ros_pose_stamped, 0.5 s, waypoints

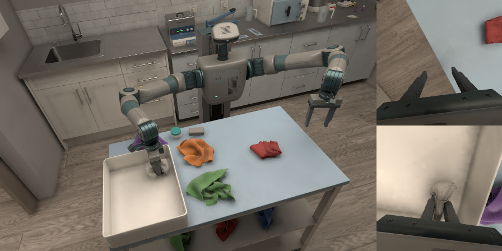R 629 -524 862, 0 0 -100, -100 -3 0, 24. L 628 288 930, 0 0 -100, -32 -95 0, 80. Base. Camera 1373 -486 1761, -74 13 -66, 23 97 -7
right_pose: {position: {x: 0.6291, y: -0.5237, z: 0.8618}, orientation: {x: 0.717, y: -0.697, z: -0.001, w: 0.001}}
right_gripper: {position: 0.0237}
left_pose: {position: {x: 0.6281, y: 0.2878, z: 0.9298}, orientation: {x: 0.987, y: -0.160, z: -0.001, w: 0.001}}
left_gripper: {position: 0.0801}
base: {forward: 0.0000, left: 0.0000, turn_left: 0.000}

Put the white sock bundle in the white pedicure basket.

right_pose: {position: {x: 0.6289, y: -0.5241, z: 0.8600}, orientation: {x: 0.716, y: -0.698, z: 0.003, w: 0.000}}
right_gripper: {position: 0.0387}
left_pose: {position: {x: 0.6280, y: 0.2877, z: 0.9298}, orientation: {x: 0.987, y: -0.160, z: -0.001, w: 0.002}}
